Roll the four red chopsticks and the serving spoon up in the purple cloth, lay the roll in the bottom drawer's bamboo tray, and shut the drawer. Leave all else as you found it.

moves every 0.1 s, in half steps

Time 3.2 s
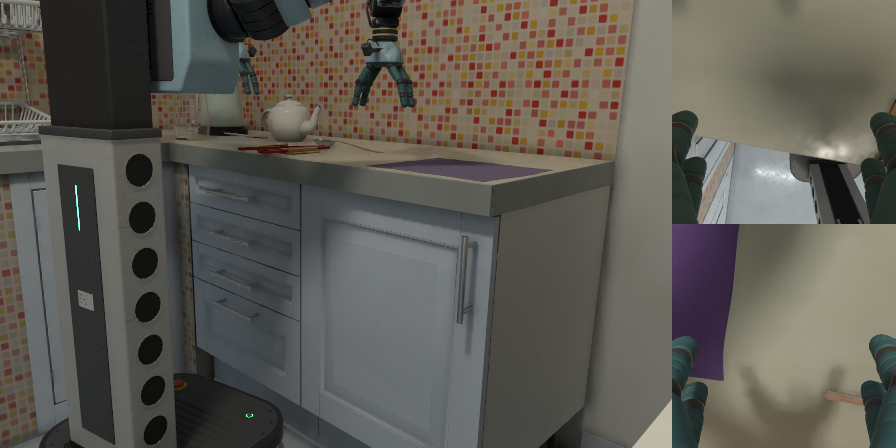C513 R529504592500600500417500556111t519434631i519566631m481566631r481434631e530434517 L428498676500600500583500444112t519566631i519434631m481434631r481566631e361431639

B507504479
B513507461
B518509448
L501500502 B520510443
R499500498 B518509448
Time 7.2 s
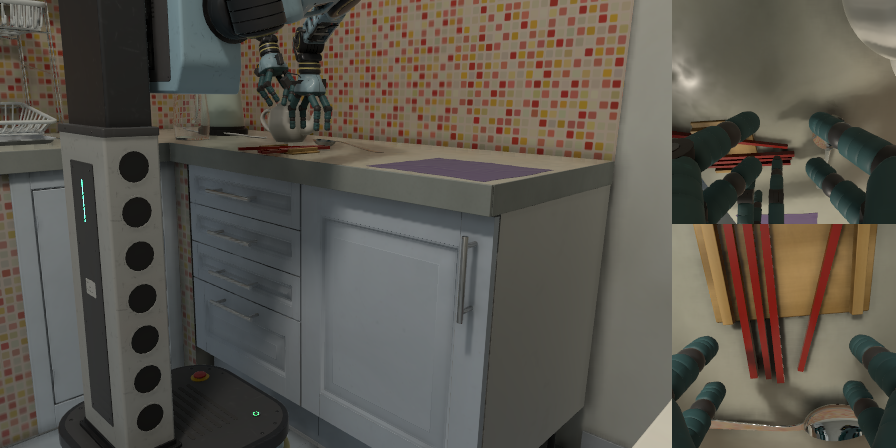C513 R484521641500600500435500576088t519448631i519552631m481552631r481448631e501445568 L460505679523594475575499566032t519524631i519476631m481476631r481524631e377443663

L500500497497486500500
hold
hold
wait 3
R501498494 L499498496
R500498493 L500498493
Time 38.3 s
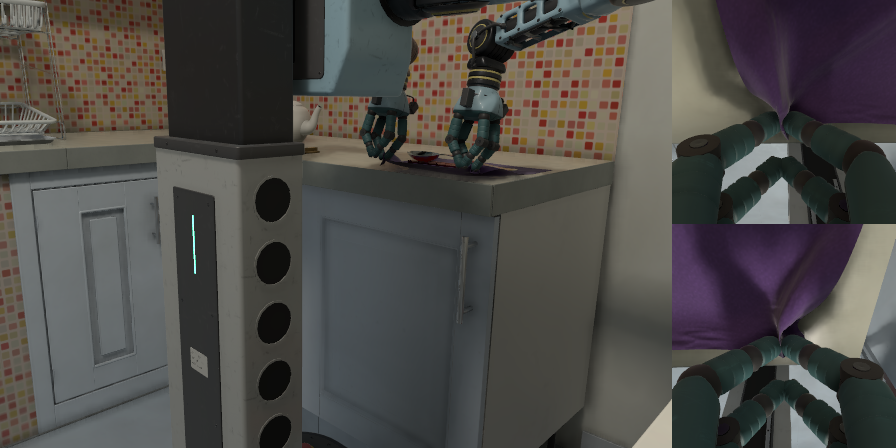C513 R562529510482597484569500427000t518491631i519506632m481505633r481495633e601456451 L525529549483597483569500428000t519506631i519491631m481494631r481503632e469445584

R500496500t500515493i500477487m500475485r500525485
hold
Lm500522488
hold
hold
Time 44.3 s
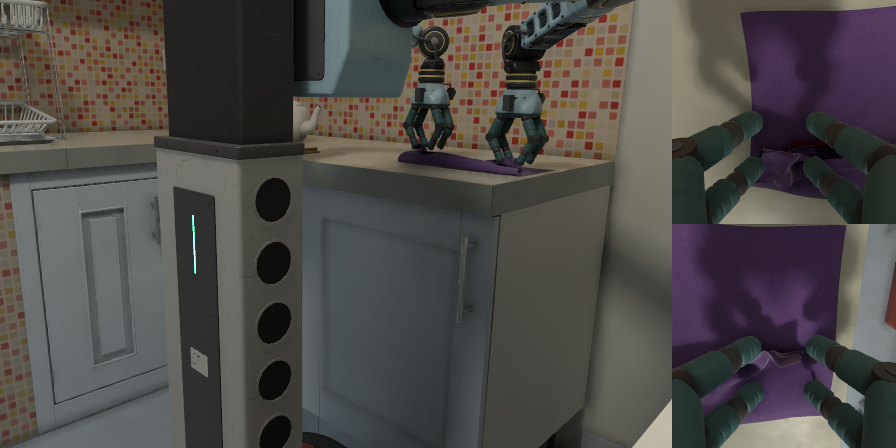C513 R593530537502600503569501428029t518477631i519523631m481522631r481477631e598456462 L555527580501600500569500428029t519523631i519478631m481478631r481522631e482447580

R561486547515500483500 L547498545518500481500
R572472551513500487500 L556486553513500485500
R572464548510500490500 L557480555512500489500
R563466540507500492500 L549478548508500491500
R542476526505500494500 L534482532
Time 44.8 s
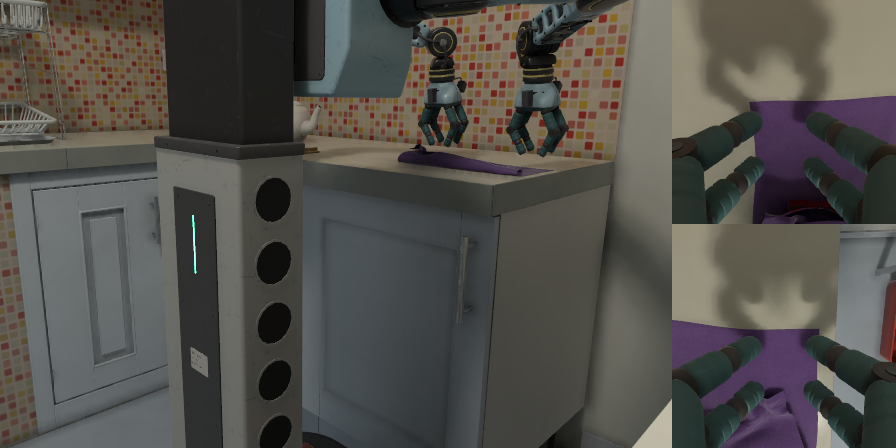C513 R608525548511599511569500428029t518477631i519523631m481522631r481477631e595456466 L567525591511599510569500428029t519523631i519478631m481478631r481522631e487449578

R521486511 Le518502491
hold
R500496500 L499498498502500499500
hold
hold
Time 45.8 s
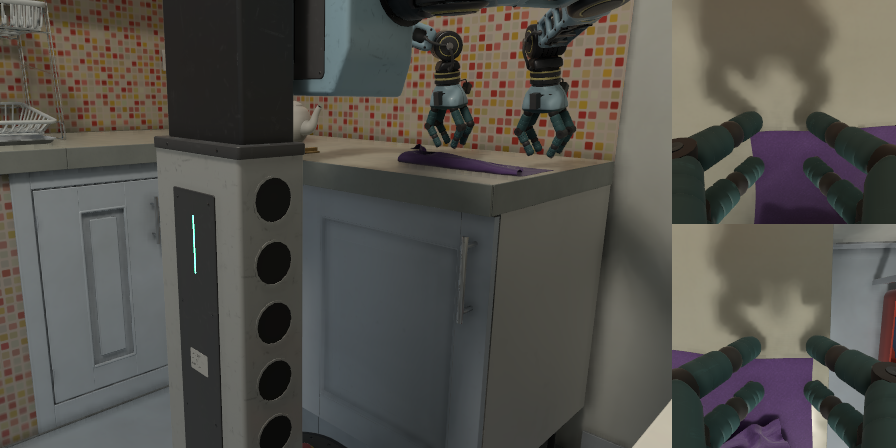C513 R612528551512598512569500428029t518477631i519523631m481522631r481477631e594457469 L571527595513599512569500428029t519523631i519478631m481478631r481522631e490451576

R510534507 L510536513
R505528504 L505528506
R502522499 L501522502
R499520498 L499520498
R499514498500500500500
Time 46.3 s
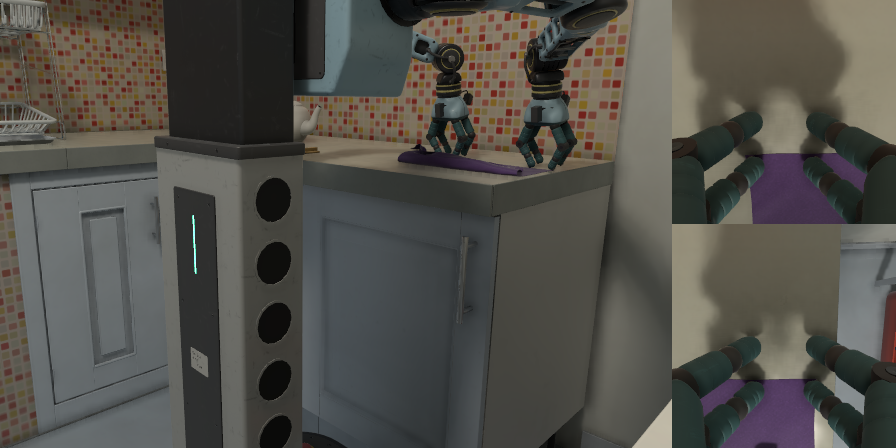C513 R614533552512598512569500428029t518477631i519523631m481522631r481477631e593461471 L572533596513598512569500428029t519523631i519478631m481478631r481522631e493456575

hold
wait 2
Lr500501500
hold
R499504498
Rr500500501 L499504498m500499500
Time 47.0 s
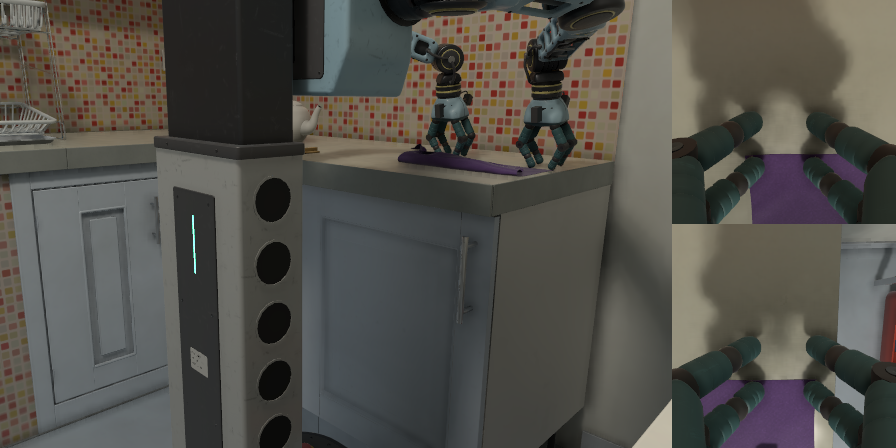C513 R614533552512599512569500428029t518477631i519523631m481522631r481477631e592462472 L572533596513598512569500428029t519523631i519478631m481478631r481522631e493456575

Rt500505500i500496500m500496500r500504500 Lt500495500i500505500m500504500r500496500
R497502500 L500504497
R496504501t500505500i500496500r500505500 L502504496t500495500r500496500
R494504502t500505500i500496500m500496500 L504504495t500495500i500505500m500505500r500495500
R495502504t500505500i500496500m500496500r500504500 L504502495t500495500r500495500
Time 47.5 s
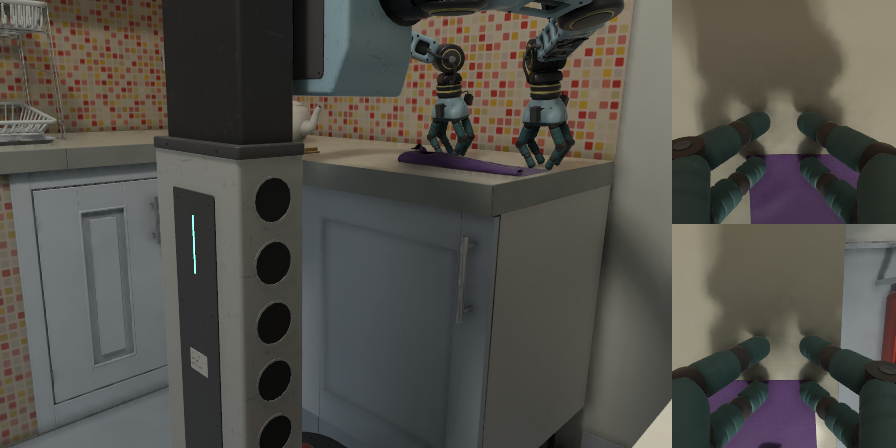C513 R613533552512599512569500428017t518484631i519518631m481519631r481481631e592462472 L572533596513598512569500428016t519516631i519484631m481480631r481519631e494456575

R495502504t500505500i500496500m500496500r500504500 L504502492t500495500i500504500m500505500r500495500
R495504504t500505500i500496500m500496500r500504500 L504504492t500495500i500505500m500505500r500495500
R494502502t500505500i500496500m500496500r500504500 Lt500495500m500505500r500495500
R494502502t500505500i500496500m500496500r500504500 L504504495t500495500i500505500m500505500r500495500
R492502503t500505500i500496500m500501500r500504500 L505504494t500495500i500505500m500506500r500495500
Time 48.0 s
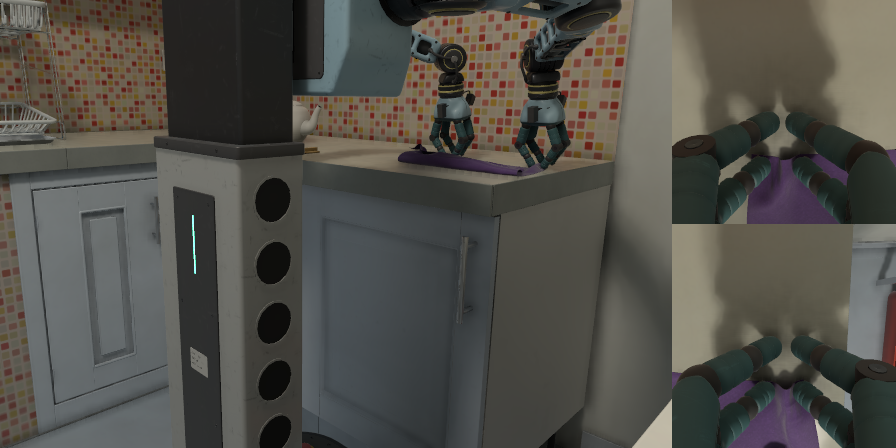C513 R612533553512599512569500428004t518492631i519512631m481514631r481486631e592462473 L573533595513598512569500428002t519508631i519490631m481483632r481514631e494456575

R494502505t500505500i500496500r500504500 L504504492t500495500i500505500m500506500r500494500
R494502505t500505500i500496500r500498500 L504504492t500495500i500505500m500506499r500494500
R495504504t500505500i500496500 L504504492t500494500i500505500m500507499r500494500
Rt500505500i500495500m500501501 Li500506499m500507499r500494499
Ri500494500 L502502496i500508499m500506500r500495500
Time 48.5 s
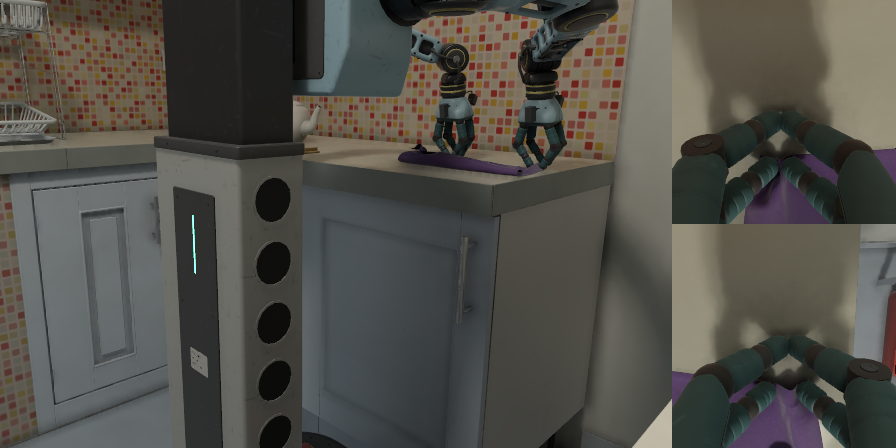C513 R611533554512599512569500428000t518497632i519510632m481517631r481486630e591462474 L574533594513598512569500428000t519504633i519492633m481489631r481505631e495457574

R497502500i500493499 L500502497m500505500r500495500
Ri500492499 Lm500506500r500495500
Rt501504498i500494498m500499500r500501500 Lm500507499
Rt501512494i500484492m500487496r500512496 Lm500508499r500498499
Rt500521487i500470480m500473486r500526487 Lt500489495i500517492m500514494r500487494
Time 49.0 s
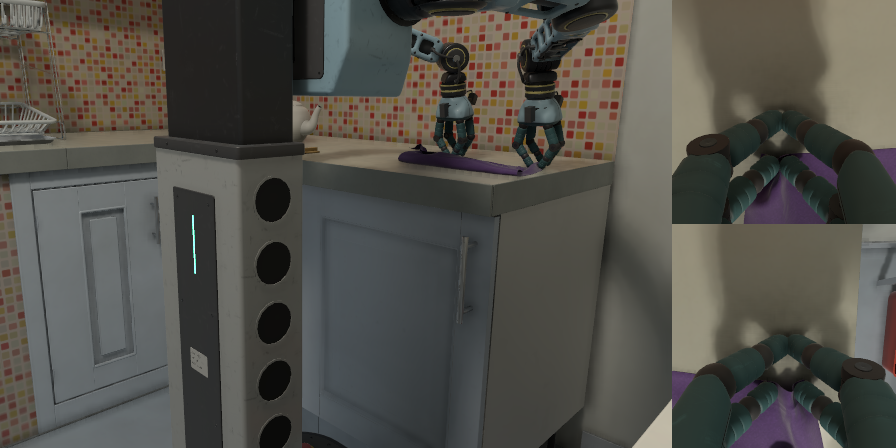C513 R611534554512599512569500428000t519497632i519508633m481511629r481491629e591462474 L574533594513598512569500428000t519504633i519493634m481489633r481505633e495456574

Rt500529479i500459466m500463475r500536475 Lt500479487i500532480m500528483r500473482
Rt500530478i500457464m500467476r500532476 Lt500470479i500543466m500540470r500461468
Lt500469476i500545460m500543465r500458463
Lt500470478
hold
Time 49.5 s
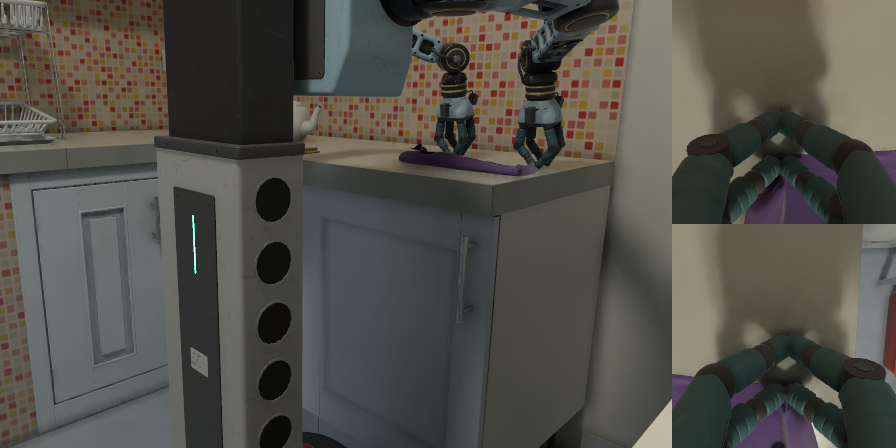C513 R611534554512599512569500428000t519499631i519507632m481508628r481494628e591462474 L575533594513598512569500428000t519502631i519493633m481491632r481504632e495456574

Lm500542466
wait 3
R499500498
hold
L496502498
R496492495505500496500 L495496496505500496500
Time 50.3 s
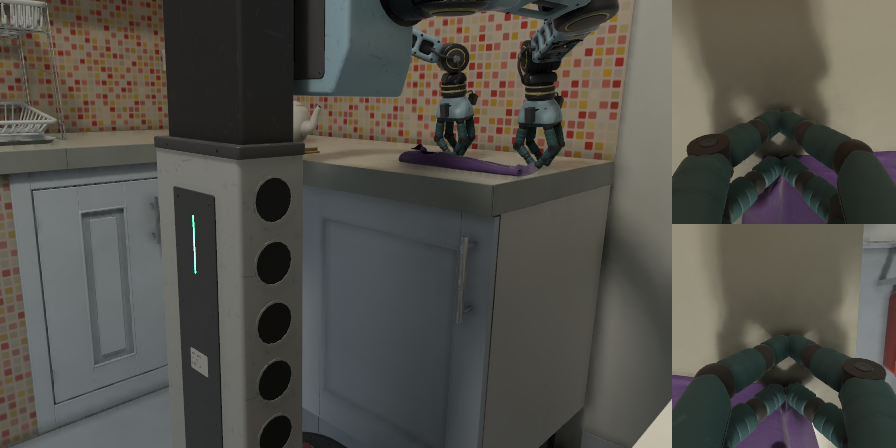C513 R611534554512599512569500428000t519499631i519507632m481508628r481494628e591462474 L575533594513598512569500428000t519502631i519493633m481491631r481504632e495456574

R494482492508500491500 L491486492508500491500
R486468485515502483500 L485472487516500485500
R479458479521502479500 L477460480520500480500m500541467
R467456467525500476500 L467458470521500479500
R458458459525500476500 L460462460520500477500e443452518
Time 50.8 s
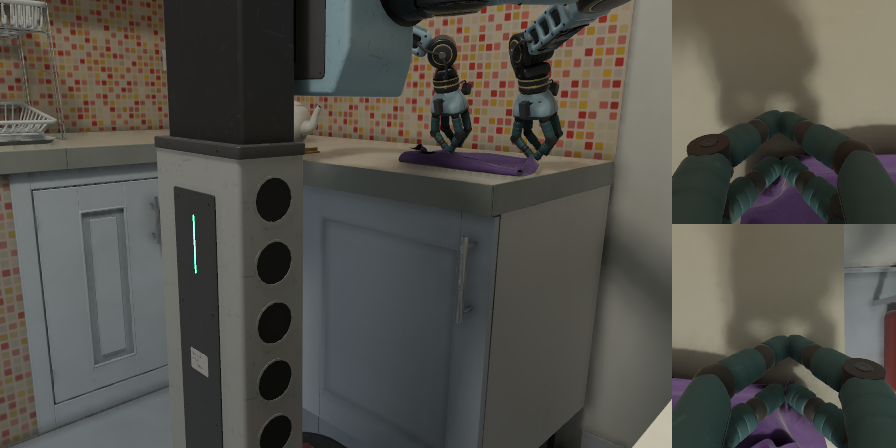C513 R609528551524594523569500427000t519499631i519507632m481508628r481494628e596455464 L572528591524594523569500428000t519502631i519493633m481491631r481504632e487448578

R451466452523500477500 L452468454519500478500e439464519
R446472448523500477500 L448472449517500479500e441474518
R444482447522500476500 L446478448518500481500e445484517
R443492445522500476500 L447482450521500481500e452500516
R446500448522500476500 L447488450521500479500
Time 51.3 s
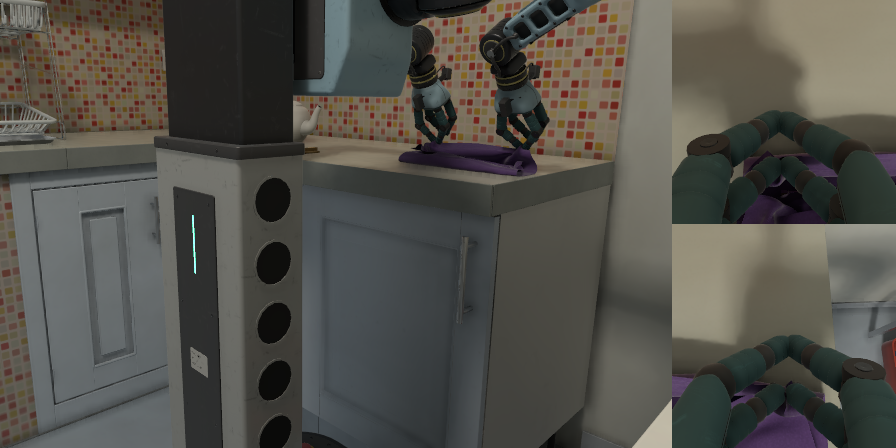C513 R598522541541583539569500427000t519499631i519507632m481508628r481494628e600448453 L561522582538585536569500428000t519502631i519493633m481491631r481504632e474442582

R448508452521500479500 L450494450523500477500
R450512455520500480500 L452498451521500479500
R452516456517500482500 L456504456518500481500
R456520458513500487500 L457508457513500485500
R461520465512500489500 L457512457512500486500
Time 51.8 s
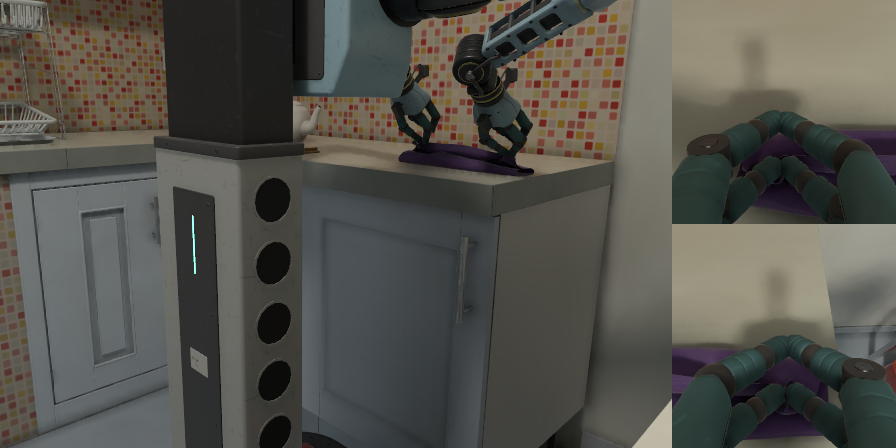C513 R588524532552570550569501427000t519499631i519507632m481508628r481494628e601451451 L552521572550572548569500428000t519502631i519493633m481491631r481504632e469444584

R467522470508500491500e498516517 L461516462510500490500
R472522473505500494500 L465518467508500491500
R475524474504500495500 L471522472506500495500
R477524477 L475526477505500496500
R482518483 L479528479505500496500
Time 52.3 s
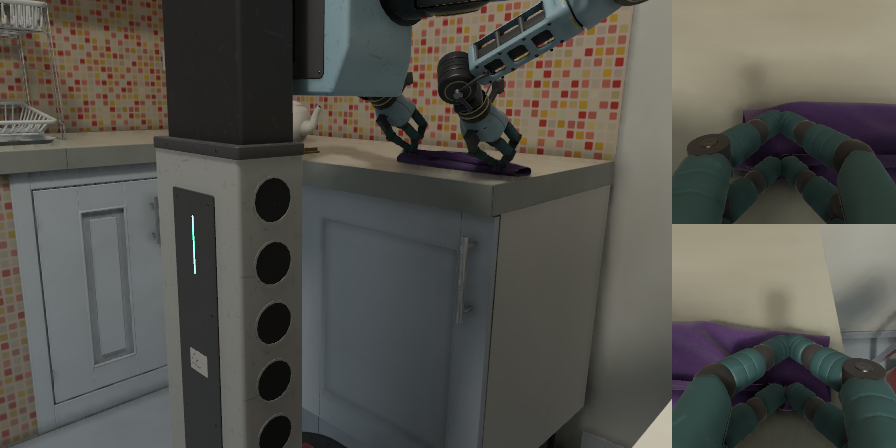C513 R582529526555564553569501428000t519499631i519507632m481508628r481494628e601455453 L544525565555566552569500427000t519502631i519493633m481491631r481504632e471448584

L481526482
L487518487
L492510493502500499500
hold
hold
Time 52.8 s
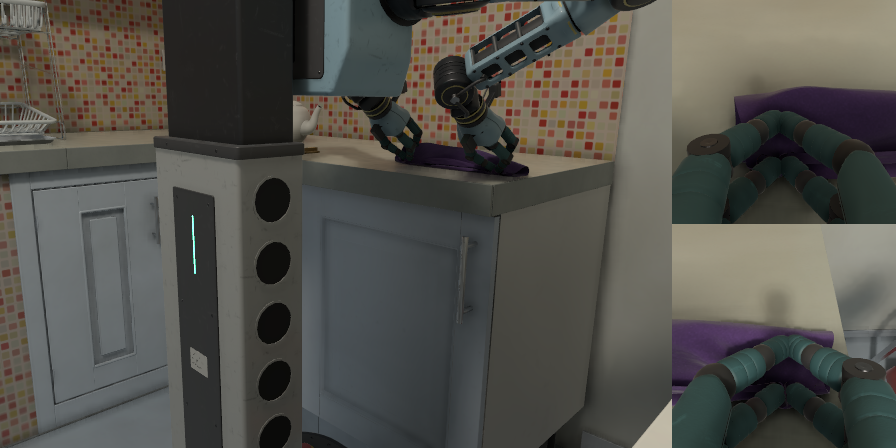C513 R581530525555565553569501427000t519499631i519507632m481508628r481494628e601456454 L542529563556564553569500428000t519502631i519493633m481491631r481504632e473451584

hold
hold
hold
hold
hold
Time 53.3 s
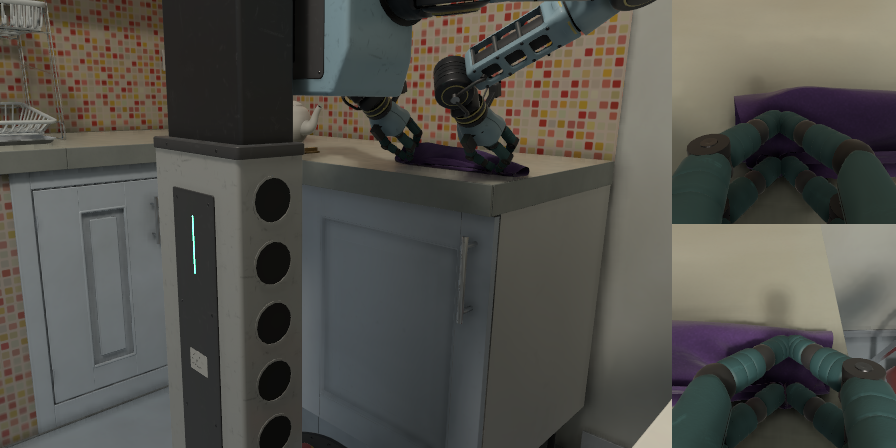C513 R581530525555565553569501427000t519499631i519507632m481508628r481494628e601456454 L542529563556564553569500427000t519502631i519493633m481491631r481504632e473451584

hold
hold
Rt500528480i500458466m500469478r500530478 Lt500472479i500544462m500539469r500460465
Rt500516489i500471480m500479488r500520488 Lt500484489i500531478m500528482r500473480
Rt500495497i500495494m500498499r500501499 Lt500504497i500505493m500505495r500498494
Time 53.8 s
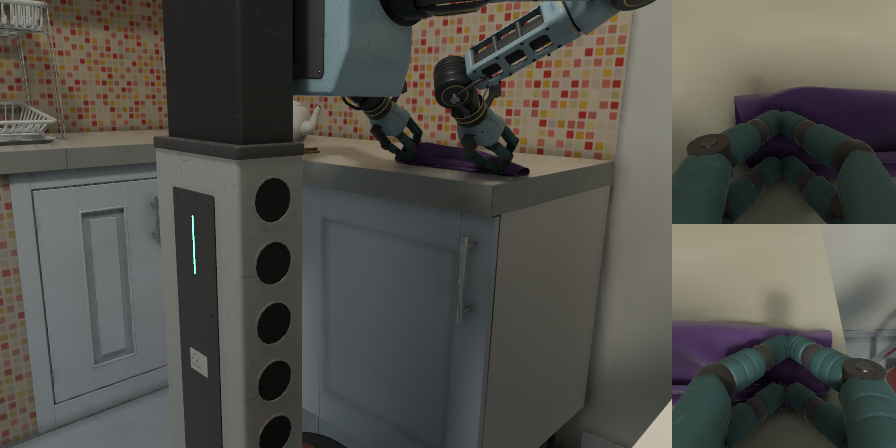C513 R581530525555565553569501427000t519498631i519507632m481508628r481493628e601456454 L542529563556564553569500427000t519503631i519494633m481492631r481505632e473451584

Rt500484500i500510499m500510503r500489503 Lt500515500i500489498m500491500r500513499
Rt500485501i500512500m500511503r500487504 Lt500514500i500487499m500488501r500514500
Ri500511501m500511503r500487503 Li500489501m500487502r500515501
Rt500496500m500505501r500494501 Lm500494501r500506501
Rr500498500 Lm500499500
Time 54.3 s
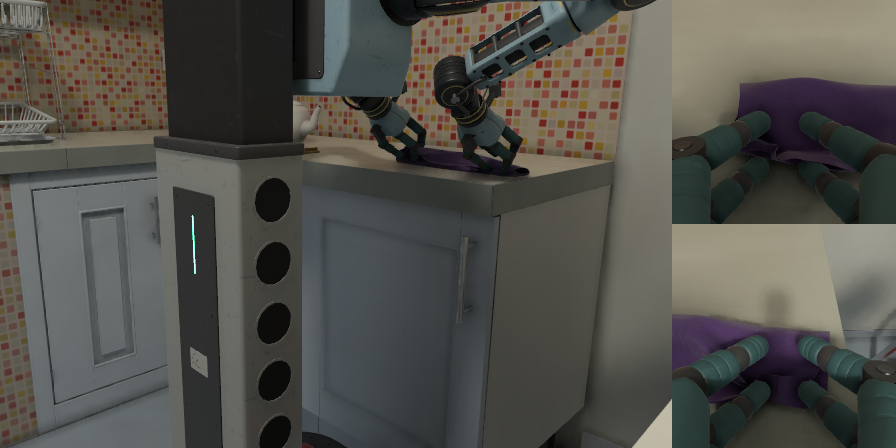C513 R581530525555565553569500427020t519482631i519518631m481519631r481481631e601456454 L542529563556564553569500428019t519518631i519483631m481481631r481520631e473452584

R499496498t500496500i500505500m500504500r500496500 L499496498498500501500t500504500i500495500m500497500r500503500
R499490496495500504500 L496490498495500506500e493484498
R500482493492500509500t500494500i500506500m500506500r500494500 L492482499490500513500t500506500i500493500m500494500r500506500e482470499
R499474488485500514500 L487472500483500518500r500504500
R496466488480500520500i500503500 L484466502477500525500
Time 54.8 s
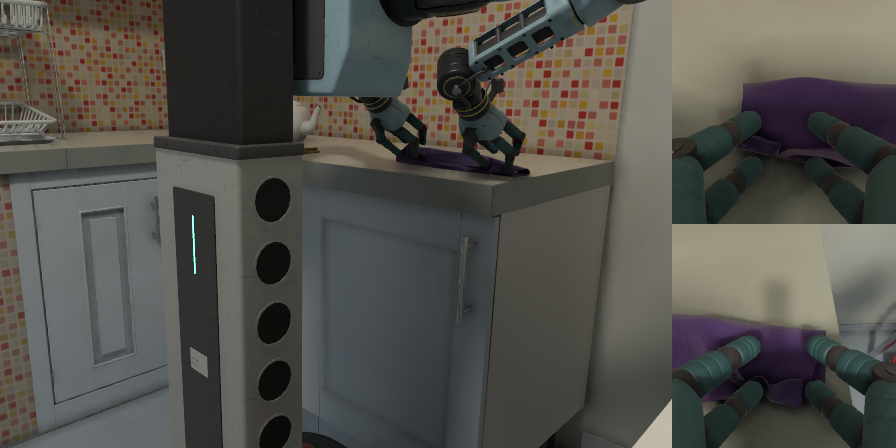C513 R581528524552569550569500427032t519476631i519524631m481524631r481476631e601453451 L541527563552570549569500427032t519524631i519476631m481476631r481524631e470448584

R493464488474500525500 L480464507472500529500
R492464489472502529500t500492500i500508500m500508500r500492500 L481464512467498530500
R494462489473502531500t500480500i500520500m500519500r500481500 L484462515465496527500
R497458492475506529500t500472500i500528500m500528500r500472500 L488458517462492519500
R502458493477514530500 L491454517459488509500
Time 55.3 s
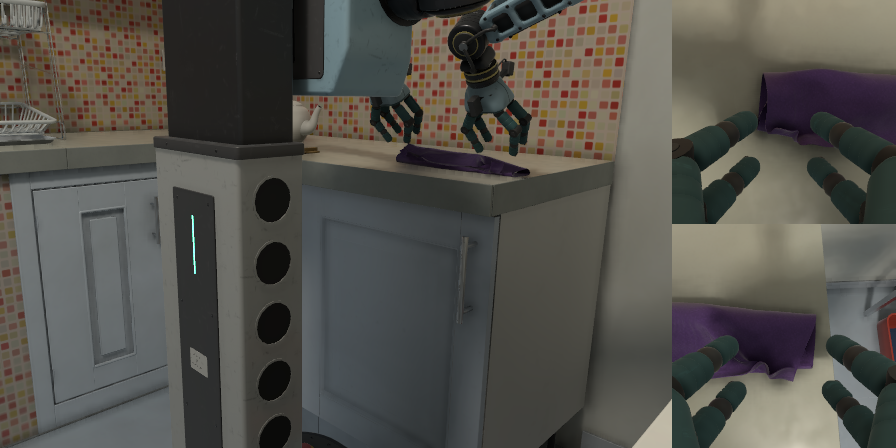C513 R579521522537586535568500426068t519457632i519541632m481541632r481459632e601446445 L537519565535588531570497429035t519525631i519474631m481474631r481525631e458441584

R505460496482524529500 L493452518457484503500
R509460496483530528500 L495452519460482500500
R510458497485530527500 L495456516464482499500
R512460496487528525500e496486498 L497464512472486499500
R510464497489524521500 L498472507479490499500e480500497
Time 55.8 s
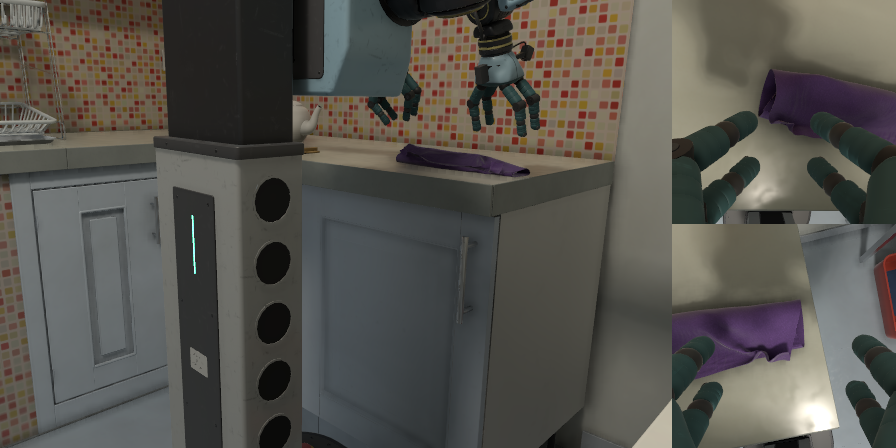C513 R581512521523596517552503415092t519446631i519554631m481554631r481446631e600443444 L536510569532594509578479441035t519525631i519474631m481474631r481525631e447442585

R510472497492520516500
R506478498494514512500 L498492501
hold
R502494499
hold
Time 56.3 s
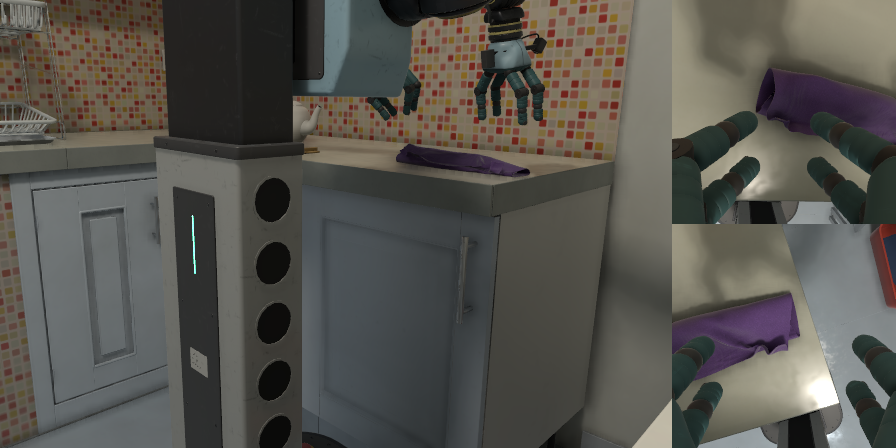C513 R582508521516598511543503410092t519445631i519554631m481554631r481446631e600442443 L536508569532595505580476444035t519525631i519474631m481474631r481525631e445442584

hold
hold
B500501501
B499506506
B496514514
B494523523
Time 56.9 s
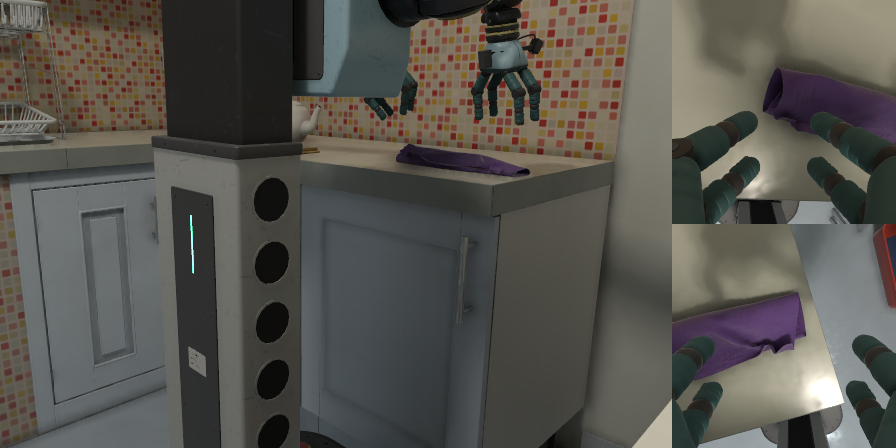C513 R580508523515598512545504411092t519445631i519554631m481554631r481446631e598442447 L533508571531595506581477446035t519525631i519474631m481474631r481525631e441442585

B491531531
R491498502 B489539539
B486547547
B485553553
B483557558
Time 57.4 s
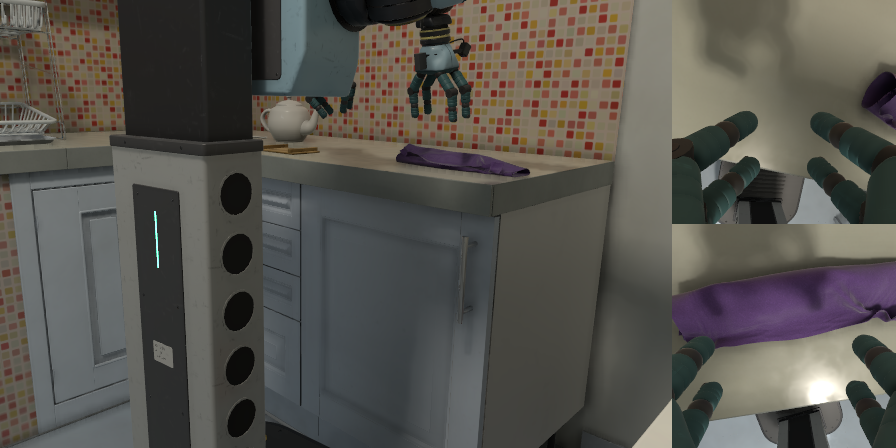C513 R550508548514598514558504418092t519445631i519554631m481554631r481446631e580442475 L496508589530595511588477458035t519525631i519474631m481474631r481525631e403442588

B481561562
B480565566
B479567568
B479567568
B479566568
